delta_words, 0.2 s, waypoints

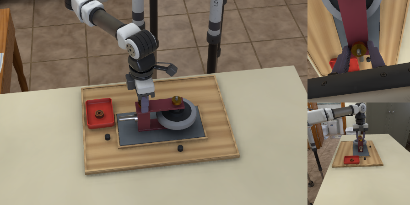R -44 1101 1041, 0 100 -1, 23 -1 -97, 37. Base. Camera 1227, -1 73 69, 100 1 0

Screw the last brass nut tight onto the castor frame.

R right 0 ccw 30 B500500500
